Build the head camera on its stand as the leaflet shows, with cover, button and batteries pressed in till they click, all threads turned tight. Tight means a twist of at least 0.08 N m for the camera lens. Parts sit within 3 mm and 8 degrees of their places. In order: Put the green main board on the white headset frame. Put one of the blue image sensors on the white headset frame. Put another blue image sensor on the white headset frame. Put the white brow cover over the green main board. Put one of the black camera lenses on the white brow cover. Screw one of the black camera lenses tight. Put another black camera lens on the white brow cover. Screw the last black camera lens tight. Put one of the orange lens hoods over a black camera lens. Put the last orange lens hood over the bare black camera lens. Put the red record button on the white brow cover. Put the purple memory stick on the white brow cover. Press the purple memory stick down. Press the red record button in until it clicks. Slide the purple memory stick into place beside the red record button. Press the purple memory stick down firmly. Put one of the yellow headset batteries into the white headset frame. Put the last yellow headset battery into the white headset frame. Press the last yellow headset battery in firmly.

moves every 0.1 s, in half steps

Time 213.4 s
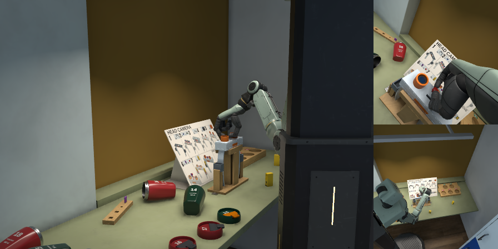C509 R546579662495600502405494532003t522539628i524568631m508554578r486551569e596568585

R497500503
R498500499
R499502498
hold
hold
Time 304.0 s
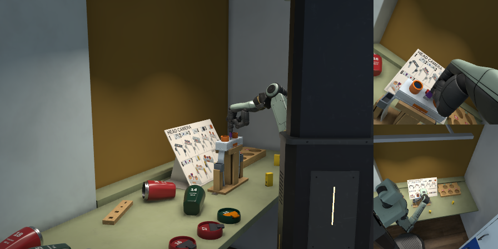C509 R552568657470593520423464552000t527553596i523557649m508552590r486548580e603573563

R500510500
R500512500
R500514500
R500518500
R500520500
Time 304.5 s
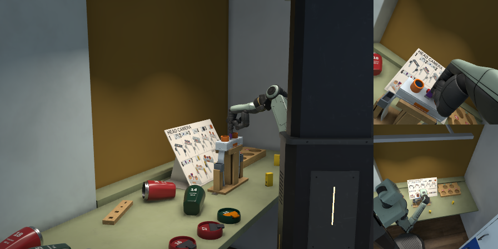C509 R552570657470593520423463552000t527553596i523558649m508552590r486548580e603573562

R500520500
R500518500
R500518500
hold
hold
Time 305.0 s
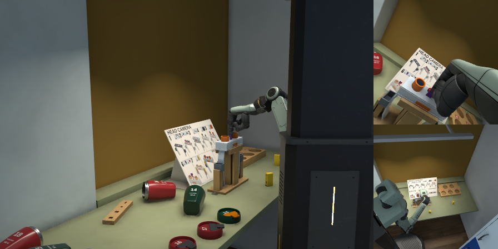C509 R552571657469593521423463552000t527553596i523558649m508552590r486548580e603573560

R499510502
R499504502
R499496502
R499490502
R499480502
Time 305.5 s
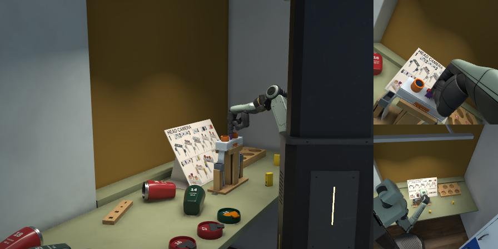C509 R552570657470593520423464552000t527553596i523557649m508552590r486548580e603573562

R500474500
R500474500
R500478500
R500486500
hold
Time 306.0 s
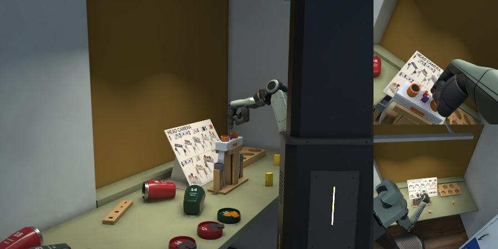C509 R552564657470593520423464552000t527553596i523557649m508552590r486548580e603573565

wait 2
Rt500500502i499504501
Rt499498521i499513503
Rt496478545i497537505
Rt493451548i496559500
Rt494441527i498549498
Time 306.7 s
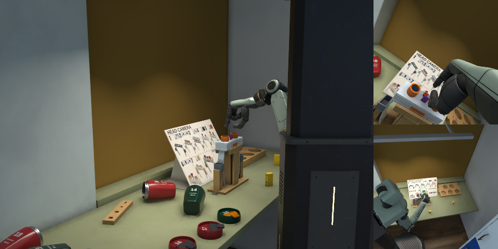C509 R552564657470593520423464552023t523530643i520594654m508552590r486548580e603573565

Rt498462507
Rt499482498i500512497
Rt500492498i500508498
hold
hold
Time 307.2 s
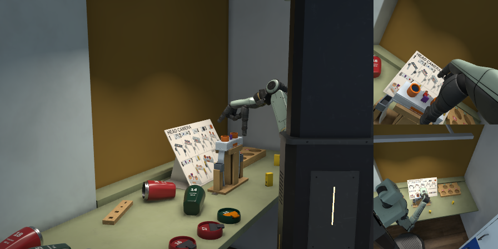C509 R552564657470593520423464552081t520488648i520624649m508552590r486548580e603573565

R508504515493514502500t500504501i500497501
R518512532486528504500t500509501i500494501
R527526543480538505500t500511501i500491501
R535538547478546506500t500510500i500490500
R538542542477552508500t499510500i499490500
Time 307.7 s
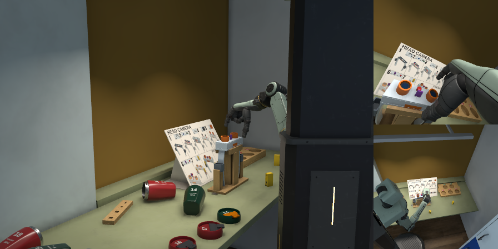C509 R557570666471595515442470576064t520499649i520612650m508552590r486548580e603573566

R540544534477554508500t499510500i499491500
R542544526479554507500t500511500i500490500
R545542519482556505500t500511500i500490500
R547542509484556504500t500510500i500490500
R548542501486556504500t500509500i500490500
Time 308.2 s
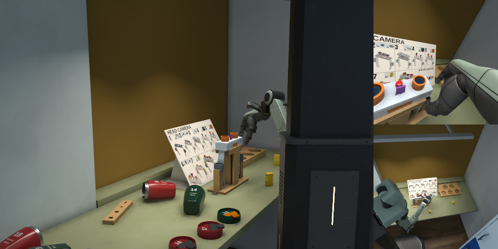C509 R568580672470595511485484598042t519514649i519598650m508552590r486548580e603573561

R548540493486558504500t500509500i500495500
R546540486488558505500t500502500i500495500
R543540479491558504500t500503500
R543540473491558502500t500502499i500494499r500500499
R542538468493558502500t501510498i502488498m500500497r500500497
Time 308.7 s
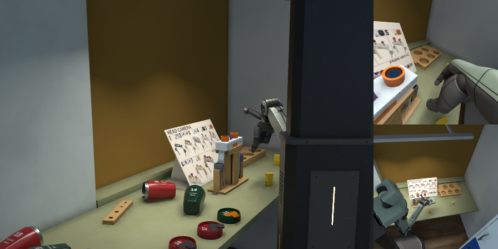C509 R582592668472595516543497590027t519524649i519588650m508552590r486548580e604574552

R541538466496558501500t500499500i500499500m500501500r501500500
R538540461496558499500t500498501i500504501m500500501r500500501
R537542456499558498500i499506501
R533546455499556498500
R530548459501552498500
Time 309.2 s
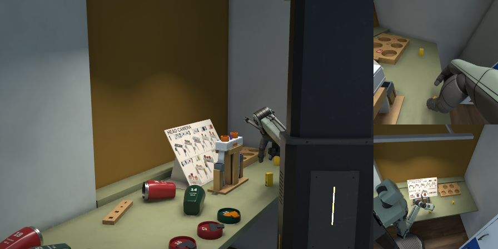C509 R592602659482595526581499559026t520524649i520588650m508552590r486548580e607573544

R521548469501540496500
R512542480499526496500
R504526493499512498500
hold
hold
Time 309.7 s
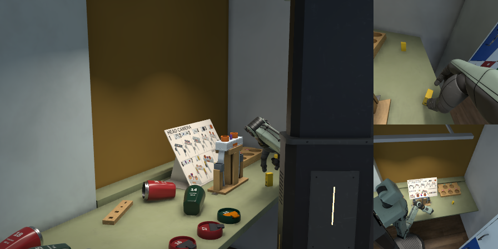C509 R596612653492595530594497535027t520524649i520588650m508552590r486548580e608573544

hold
R499508502499500502500
R499516504
R498520506
R498522508
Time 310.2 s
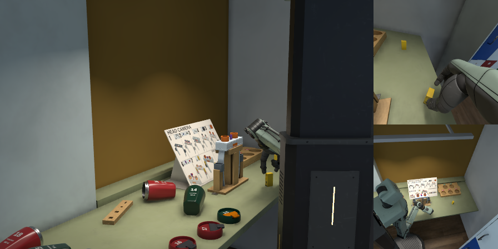C509 R596615654491595530594498535027t520524649i520588650m508552590r486548580e608573544

R498520506
R499516504t500504500i500497500
R499514504t500507500i500494500
R499510504t500507500i500494500
Rt500505500i501493500
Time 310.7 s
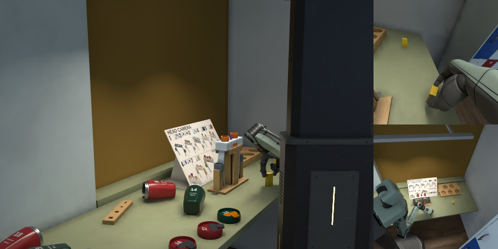C509 R596620655491595530594498535018t520530649i520583650m508552590r486548580e608573545

Rt500505500i501493500
Rt500505500i501493500
Rt500503499i500496499
Rt501511497i502489497m500500497r500500498
Rt502518494i503482494m500499496r500500496
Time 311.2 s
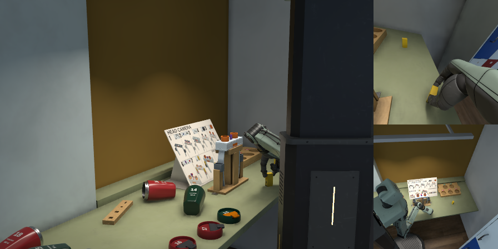C509 R596620656491595530594498535012t520533649i521578650m508552588r486548579e608573545

R500496500t502521493i503480493m500500496
R500490500t502521494i503479493m500500496r500500496
R500484500m500500496r500500497
R500478500m500500496r500500497
R500470500m500500496r500501497
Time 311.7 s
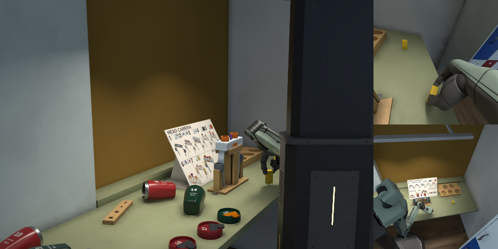C509 R596616655491595530594498535011t520534648i521577650m508552582r486548573e608573545

R500468500
R500480500m500500496r500501497
R500494500498500499500
Rm500501498r500501497
hold
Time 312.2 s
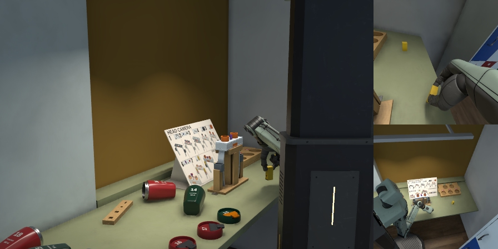C509 R596612655491595529594498535012t520534648i521577650m508553577r486550568e607573546

R499496502500498500500m500502499r500502499
R499472504500484500500
R500448506499468502500
R498440514499454502500
R494440523500446500500
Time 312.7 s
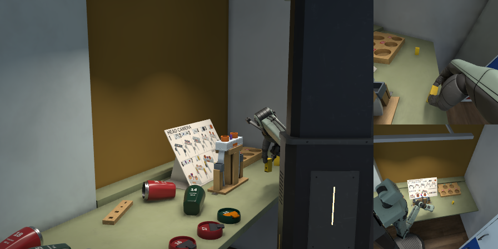C509 R595601658483595525580499559013t520534648i521577650m508554576r486552568e607573544

R489446532500444500500
R485452537500444500500
R484458541502442501500
R484462543501442502500
R481466545501444502500
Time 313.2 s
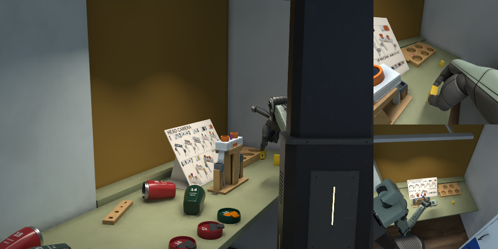C509 R590589668472595512538499593013t520534648i521577650m508554576r486552568e604574552

R477470544500444500500
R475474545500444500500
R473476544502442501500
R471478544502442501500
R467478543500444500500
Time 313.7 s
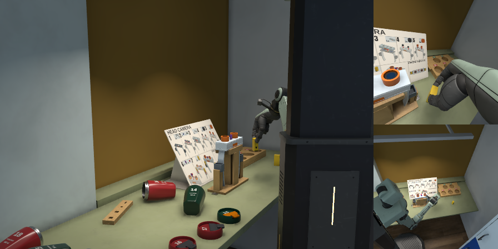C509 R583582680470595497484498599013t520534648i521577650m508554576r486552568e605571574

R460480539499444502500
R453482533499444502500t503521494
R445486518500444500500
R441492504502444501500
R444504486502446501500
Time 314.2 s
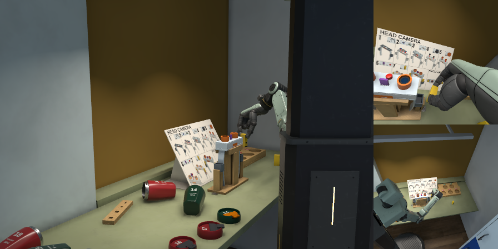C509 R569579684476595482436498576013t520534648i521577650m508554576r486552568e605564596

R451514474500450500500
R467528476499464502500
R483536485499476502500
R494526492
R501508498500498500500
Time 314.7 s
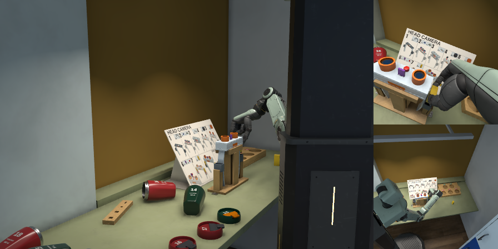C509 R563585680481595477418497558013t520534648i521577650m508554576r486552568e603563599

hold
hold
R500504500
R500506500500502500500
R500508500
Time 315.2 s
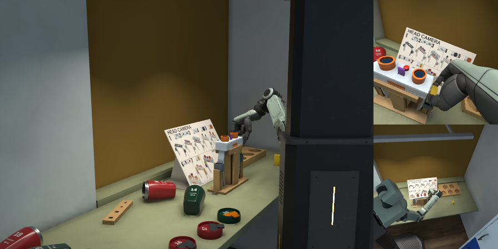C509 R563586680480595477419497558013t520534648i521577650m508554576r486552568e603563598

R500506500
R500504500
R500504500
R500506500
hold
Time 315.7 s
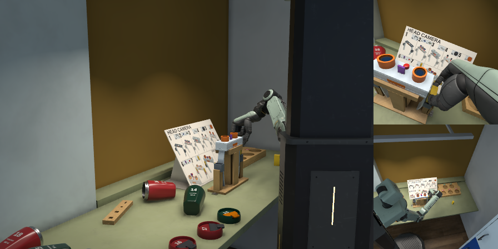C509 R563588680480595477419497558013t520534648i521577650m508554576r486552568e603563598

R500502500
hold
hold
Rt504521494i502480494
R500500500
R500504500
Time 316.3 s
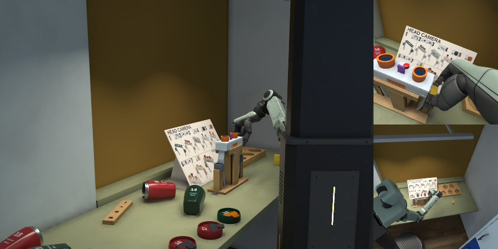C509 R563588680480595477419497558013t521534648i521577650m508554576r486552568e603563598

R500510500
R500518500
R500520500
R501520498
R501520498
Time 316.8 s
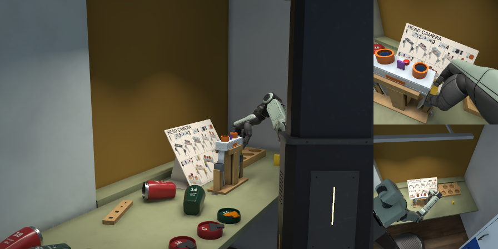C509 R563592680480595477419497558013t521534648i521577650m508554576r486552568e603564597

R500518500
R500520500
hold
hold
Rt501521494
hold
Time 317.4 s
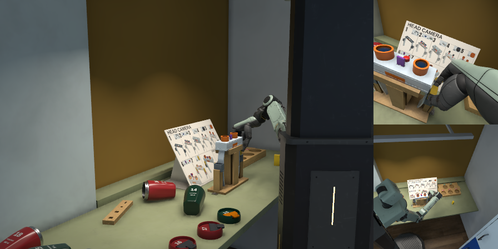C509 R563594680480595477419497558013t521534648i521577650m508554576r486552568e603564596

R501508498t502525492i504475491
R501510498t504538485i507463484m500500501
R500512500t505541483i508460481
R501514498t505542483
R501518498
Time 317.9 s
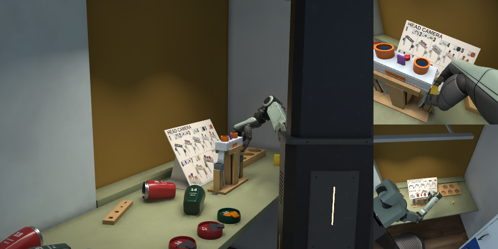C509 R563595680480595478419497558011t521535648i521577650m508554576r486552568e603564596

R499520498i508460481m500500499
R499524498t503541482
R499528498
R499532498
hold
hold
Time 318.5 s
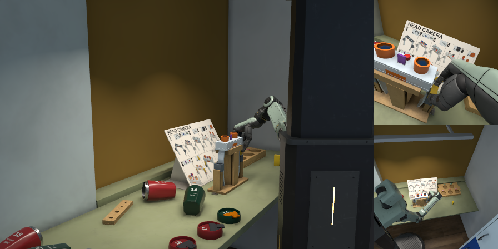C509 R563595680480595478419496558011t521535648i521577650m508554575r486552568e603564596

R498526499
R498520499
R498514499
R498508499t502532488i506468487
R498504499t501511497i502489497
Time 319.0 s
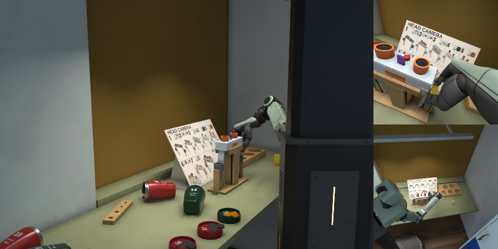C509 R563595680480595477419497558012t521534648i521577650m508554575r486552568e603564596

R498498499t501500500i500501500
Rt501500500
Rt501500500
R500498500i500500499
Rt500498500i499502500
R500496500t500494500i499506500m500499504r500499503
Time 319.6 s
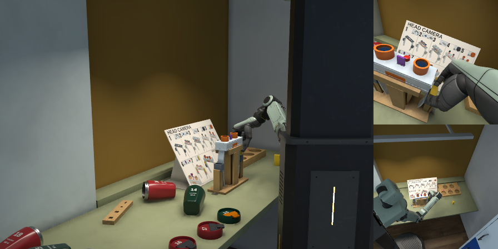C509 R563595680480595477419497558017t521531649i520580650m508554576r486552568e603564596

R500492500t499494500i499506500m500498508r500499506
R500488500t499497500i500503500m500498509r500499506
R500484500t499500500m500500507r500499506
R500480500t499501500m500500506r500498505
R501480502t499499500i499502500m500500503r500498504
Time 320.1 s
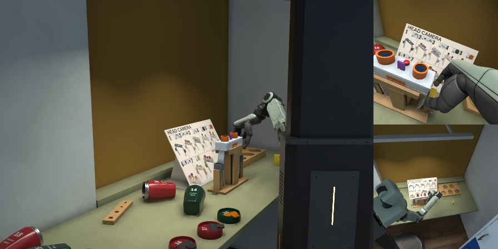C509 R563590680480595477419497558022t520527649i520585650m508552588r486549578e603564597

R515482514503498497500t500498500m500500503r500499503
R531488529510498493500i500502500
R549500549518496488500
R559512562523496484500t500499500
R567516566526496482500
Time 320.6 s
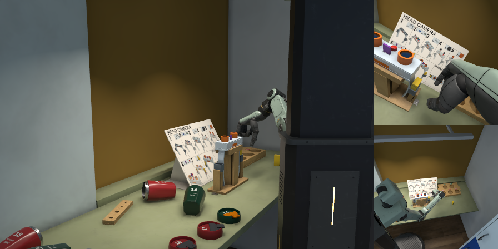C509 R575590692491599491417497556026t520525649i520587650m508552590r486549580e605561602

R567518566528494481500
R565518564531494479500
R562518561531494479500
R562520561530494481500
R562520561532494482500
